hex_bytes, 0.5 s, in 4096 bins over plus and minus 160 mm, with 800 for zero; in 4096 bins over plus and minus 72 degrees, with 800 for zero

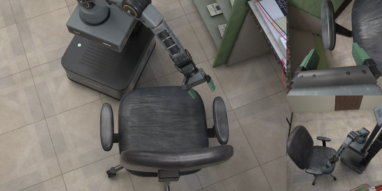R 243 1718 679, 53 58 -62, -79 60 -11, 94. Camera 2383, -2 93 36, 100 2 0

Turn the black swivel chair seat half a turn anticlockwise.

77E70A8D783F86E8C3000
